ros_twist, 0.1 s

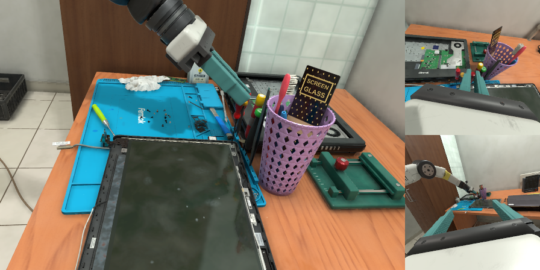R 562 -24 256, 30 95 -7, 95 -30 1, 110. L 804 685 119, 67 41 -63, 52 -85 0, 11. Camera 1041 243 343, -48 69 -54, 77 62 12

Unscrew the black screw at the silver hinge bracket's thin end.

right_twist: {linear: {x: 0.000, y: 0.002, z: 0.000}, angular: {x: 0.00, y: 0.00, z: 0.00}}
right_gripper: {position: 0.110}
left_twist: {linear: {x: -0.002, y: 0.001, z: 0.002}, angular: {x: 0.02, y: -0.01, z: -0.91}}
left_gripper: {position: 0.000}
